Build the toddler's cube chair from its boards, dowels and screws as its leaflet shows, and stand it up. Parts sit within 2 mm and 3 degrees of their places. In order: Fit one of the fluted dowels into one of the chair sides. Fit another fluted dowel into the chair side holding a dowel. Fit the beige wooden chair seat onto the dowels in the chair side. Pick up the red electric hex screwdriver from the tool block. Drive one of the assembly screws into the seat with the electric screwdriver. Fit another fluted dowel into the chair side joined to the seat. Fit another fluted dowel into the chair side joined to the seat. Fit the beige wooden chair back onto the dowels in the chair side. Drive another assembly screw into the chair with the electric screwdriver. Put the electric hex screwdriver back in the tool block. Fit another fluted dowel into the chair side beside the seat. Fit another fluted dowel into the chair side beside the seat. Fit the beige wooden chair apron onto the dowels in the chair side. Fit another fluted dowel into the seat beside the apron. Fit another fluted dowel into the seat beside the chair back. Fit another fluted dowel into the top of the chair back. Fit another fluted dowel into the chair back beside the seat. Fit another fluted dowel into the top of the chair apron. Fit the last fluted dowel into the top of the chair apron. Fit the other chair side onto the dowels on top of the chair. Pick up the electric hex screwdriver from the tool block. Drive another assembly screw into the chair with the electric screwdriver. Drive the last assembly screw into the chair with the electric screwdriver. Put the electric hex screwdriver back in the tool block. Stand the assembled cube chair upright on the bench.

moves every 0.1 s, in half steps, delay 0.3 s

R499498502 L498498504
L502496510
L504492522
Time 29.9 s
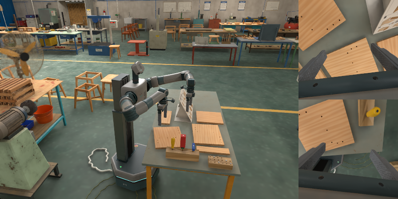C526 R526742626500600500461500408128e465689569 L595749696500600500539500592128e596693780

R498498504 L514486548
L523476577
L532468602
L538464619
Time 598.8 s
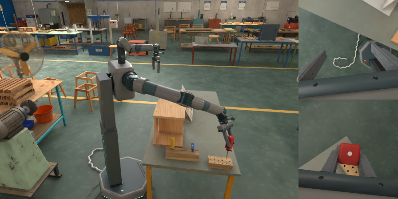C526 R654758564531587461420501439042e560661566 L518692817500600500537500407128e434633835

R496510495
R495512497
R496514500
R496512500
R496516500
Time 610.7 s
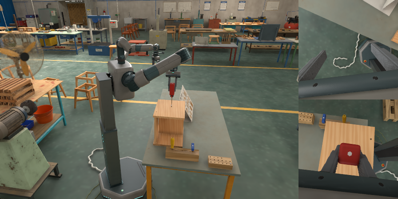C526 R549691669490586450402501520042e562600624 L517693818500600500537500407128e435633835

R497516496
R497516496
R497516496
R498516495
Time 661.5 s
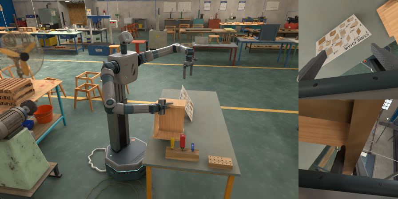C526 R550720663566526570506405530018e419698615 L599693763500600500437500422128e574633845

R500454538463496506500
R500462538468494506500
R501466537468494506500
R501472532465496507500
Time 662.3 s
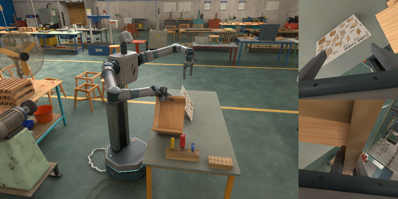C526 R553713677563556553514424563018e430668608 L600693763500600500437500422128e574633845

R503506542460494508500e577446529
R504514549458492507500e590462540 Le505500491
R504524554458494507500e592462543
R506532557458496507500e604480556 Le505506491
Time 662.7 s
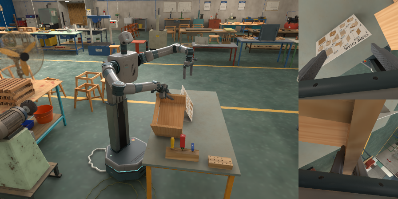C526 R554715683561567541518437576018e439658610 L599693763500600500437500422128e574633845

R505542568460492508500e610488566 Le505506491
R506546575462490507500e609488572
R507548578465492507500 Le502492492
R508548576467492508500
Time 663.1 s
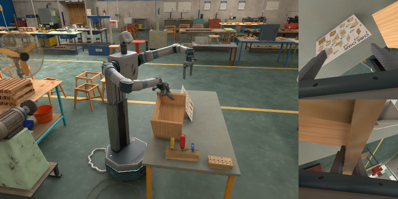C526 R556721693558577526521455587018e453655616 L599693764500600500437500422128e574634845

R510550573469492507500
R508552567469494507500
R506554566469492507500
R505548556475492505500
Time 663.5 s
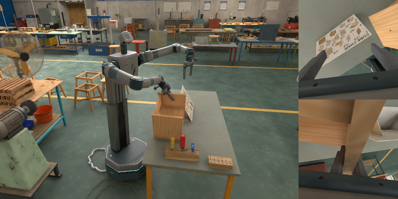C526 R559730707554583511521473594018e472655629 L599693764500600500437500422128e574633845

R502538544479494505500
R500528531485494503500e537510555
R499522524487494502500e531508550
R497518519487494502500e525506542
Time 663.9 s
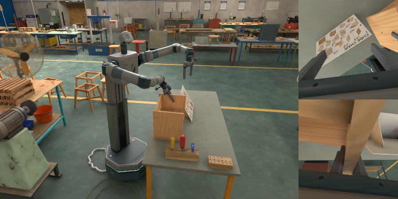C526 R561741719551586498522489597018e487659646 L600693764500600500437500422128e574633845

R498514517490494502500e520504535
R496508512e514502525
R496498503496496500500e507498513
Re503496504
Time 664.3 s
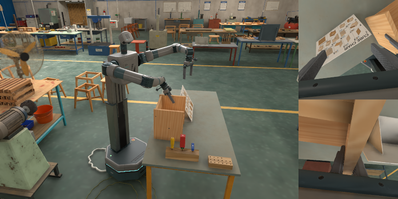C526 R562746724550586492521497598018e493662655 L599693763500600500437500422128e574633844

hold
hold
hold
R497498496500496500527
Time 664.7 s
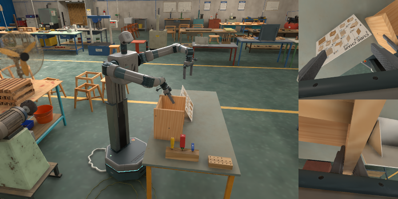C526 R562748725550586490521499598018e494663659 L599693764500600500437500422128e574632844

hold
hold
hold
R494500499499498502500
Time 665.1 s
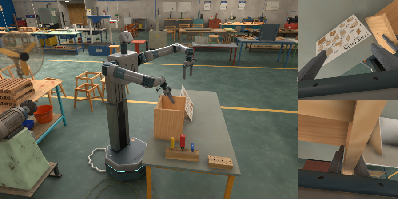C526 R562748725550586490521499598039e494663659 L599693764500600500437500422128e574632844

R490490502
R483476502
R469452504500498500500e498462490
R458432503
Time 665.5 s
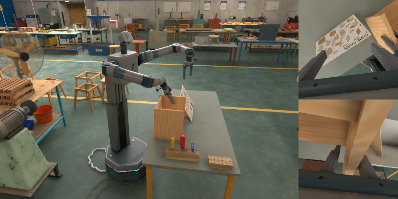C526 R562748724549586491520500598045e494662658 L599693763500600500437500422128e574633844

R448416505500498500500
R445410505
R443408506499498502500
R440408507e490436488
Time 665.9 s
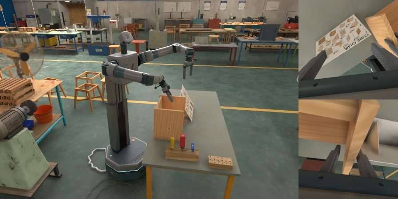C526 R557740725550586491518500598045e494657656 L599693764500600500437500422128e574633845

R427416514e494438495
R417424520e496442500
R408438525e500452509
R410452526
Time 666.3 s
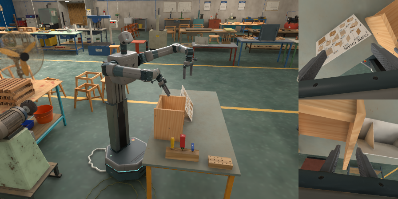C526 R548724727549586491518500598045e492647653 L599693764500600500437500422128e574633844

R428466521
R450478514
hold
R487494502
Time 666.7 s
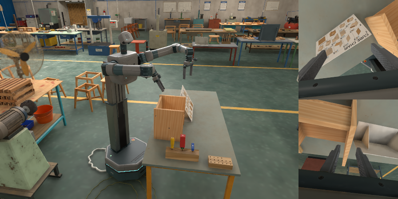C526 R533714731550586491517500598045e492638654 L599693764500600500437500422128e574633845

hold
hold
hold
hold
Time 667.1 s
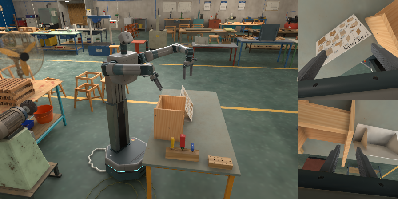C526 R529712732549587491518500598045e492636655 L599693764500600500437500422128e574633844

hold
R496500500
hold
hold
R496498500
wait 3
